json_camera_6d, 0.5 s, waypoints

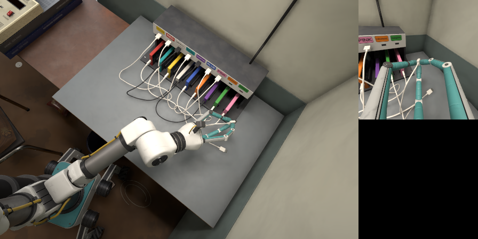R 170 15 752, 82 -24 52, 22 97 10, 6, tips 0 -9 199, 9 5 199, -6 6 198. Base. Camera 841, 8 -31 -95
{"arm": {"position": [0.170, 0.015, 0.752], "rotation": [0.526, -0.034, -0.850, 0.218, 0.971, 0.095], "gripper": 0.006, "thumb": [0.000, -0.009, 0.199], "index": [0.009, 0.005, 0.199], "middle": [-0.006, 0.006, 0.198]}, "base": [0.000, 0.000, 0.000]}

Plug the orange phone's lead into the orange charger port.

{"arm": {"position": [0.163, -0.002, 0.751], "rotation": [0.546, 0.125, -0.828, 0.271, 0.909, 0.316], "gripper": 0.000, "thumb": [0.000, -0.005, 0.198], "index": [0.002, 0.000, 0.196], "middle": [-0.001, 0.004, 0.197]}, "base": [0.000, 0.000, 0.000]}
